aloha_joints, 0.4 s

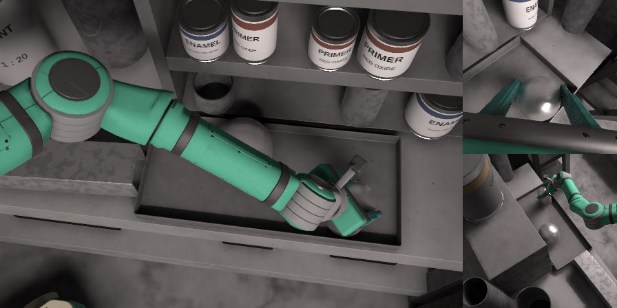R joints -17 74 110 73 -41 -51 105, 833 -221 123, 59 -7 -81, -12 -99 -1, 84. Camera 461 -345 1068, 21 35 -91, 80 -60 -5
[-0.295, 1.299, 1.924, 1.275, -0.722, -0.883, 1.837, 0.65]

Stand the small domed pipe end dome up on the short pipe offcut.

[-0.295, 1.299, 1.924, 1.274, -0.723, -0.884, 1.837, 0.86]
